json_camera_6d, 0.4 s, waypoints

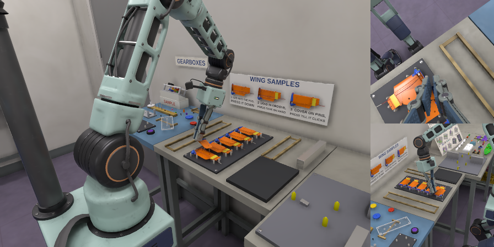R 48 42 849, -26 93 26, -34 -34 88, 7. Base. Camera 423, -7 -92 -38
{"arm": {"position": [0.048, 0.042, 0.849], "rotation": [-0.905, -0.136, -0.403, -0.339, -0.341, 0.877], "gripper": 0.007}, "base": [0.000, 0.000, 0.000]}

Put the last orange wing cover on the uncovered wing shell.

{"arm": {"position": [0.037, 0.052, 0.827], "rotation": [-0.776, -0.062, -0.628, -0.592, -0.271, 0.759], "gripper": 0.008}, "base": [0.000, 0.000, 0.000]}
